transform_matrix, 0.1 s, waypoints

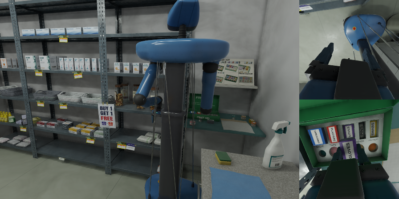R 519 -179 100, 27 4 -96, 17 -99 1, 46. L 130 210 17, 0 0 -100, -17 -98 0, 94. Base. Camera -1279 -303 594, 90 38 -23, 40 -92 2
right matrix: 0.948 0.170 0.270 0.519 0.166 -0.985 0.040 -0.179 0.273 0.007 -0.962 0.100; gripper: 0.046
left matrix: 0.985 -0.173 0.001 0.130 -0.173 -0.985 0.000 0.210 0.001 0.000 -1.000 0.017; gripper: 0.094
base: 0.000 0.000 0.000

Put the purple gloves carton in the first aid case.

right matrix: 0.957 0.140 0.252 0.549 0.138 -0.990 0.028 -0.178 0.254 0.008 -0.967 0.089; gripper: 0.044
left matrix: 0.984 -0.179 0.001 0.130 -0.179 -0.984 0.003 0.210 0.000 -0.003 -1.000 0.017
base: 0.000 -0.001 -0.001
